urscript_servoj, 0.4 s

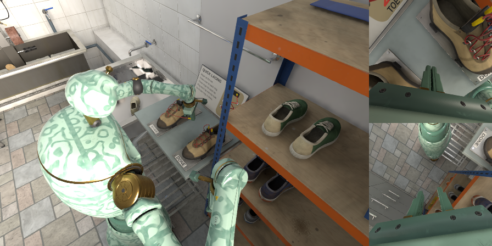R joints 124 96 -91 132 -126 151 -154, 236 -423 288, -12 12 -99, 71 71 -1, 34. L joints 76 21 -73 82 99 -105 -146, 539 49 120, 15 -8 -98, -83 -55 -8, 2. Torso joints 337. Base. Camera 29 -574 974, 39 54 -74, 80 -60 -2
servoj([2.1684, 1.6740, -1.5834, 2.3092, -2.2061, 2.6364, -2.6941]) # right
rq_move(176) # right
servoj([1.3320, 0.3620, -1.2744, 1.4327, 1.7334, -1.8294, -2.5551]) # left
rq_move(251) # left
set_torso([0.337])
set_base([0.000, 0.000, 0.0000])

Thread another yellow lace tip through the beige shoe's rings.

servoj([2.1703, 1.6743, -1.5870, 2.3067, -2.1960, 2.6288, -2.6915]) # right
servoj([1.3073, 0.2456, -1.3109, 1.1557, 1.7767, -1.8104, -2.4011]) # left
rq_move(255) # left
set_base([0.000, 0.000, 0.0001])
